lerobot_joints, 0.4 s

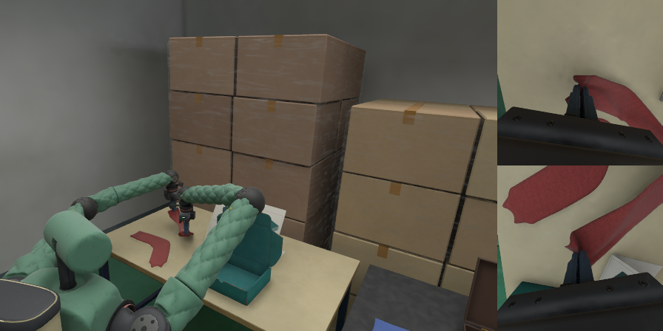R joints 124 23 -122 94 -60 73 -41, 807 -40 117, 0 0 -100, 99 15 0, 2. L joints 100 20 -93 52 96 -91 6, 1049 146 116, 7 -3 -100, -44 -90 0, 4. Torso joints 444. Base. Camera -570 -637 926, 94 19 -28, 21 -98 5
{"right_j1.pos": 123.8, "right_j2.pos": 23.2, "right_j3.pos": -122.2, "right_j4.pos": 93.9, "right_j5.pos": -59.8, "right_j6.pos": 72.8, "right_j7.pos": -41.4, "right_grip.pos": 2, "left_j1.pos": 99.5, "left_j2.pos": 19.6, "left_j3.pos": -92.6, "left_j4.pos": 52.2, "left_j5.pos": 95.8, "left_j6.pos": -91.1, "left_j7.pos": 6.5, "left_grip.pos": 3, "t1.pos": 444.5, "forward.pos": 0.0, "left.pos": 0.0, "turn_left.pos": 0.0}

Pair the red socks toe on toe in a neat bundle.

{"right_j1.pos": 126.4, "right_j2.pos": 23.7, "right_j3.pos": -119.8, "right_j4.pos": 100.2, "right_j5.pos": -59.1, "right_j6.pos": 73.1, "right_j7.pos": -42.2, "right_grip.pos": 0, "left_j1.pos": 101.7, "left_j2.pos": 29.9, "left_j3.pos": -92.2, "left_j4.pos": 68.2, "left_j5.pos": 97.3, "left_j6.pos": -95.1, "left_j7.pos": 18.9, "left_grip.pos": 0, "t1.pos": 444.2, "forward.pos": 0.1, "left.pos": 0.0, "turn_left.pos": 0.0}
